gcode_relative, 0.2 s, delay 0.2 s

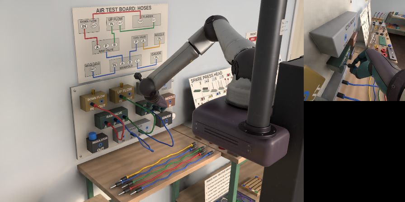R 618 -94 1049, 52 -1 -85, -3 -100 0, 1, tips 15 35 124, 16 58 125, 7 45 63, -10 43 56, -22 42 51. Base. Camera -405 790 1604, 71 -61 -35, -66 -76 0

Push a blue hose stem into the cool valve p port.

G91 G1 X0.0 Y0.0 Z0.0 A0.0 B0.0 C0.0 S0.0
